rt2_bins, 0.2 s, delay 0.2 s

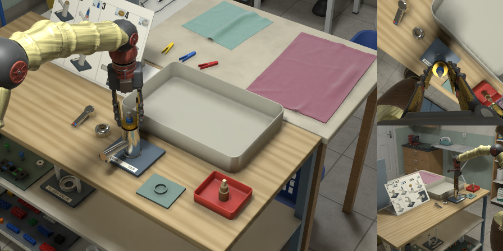R 602 150 147, 0 0 -100, 81 -59 0, 42. Camera -201 -964 1299, 51 55 -66, 73 -69 -1

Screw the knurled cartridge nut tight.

0 128 128 128 128 128 123 191
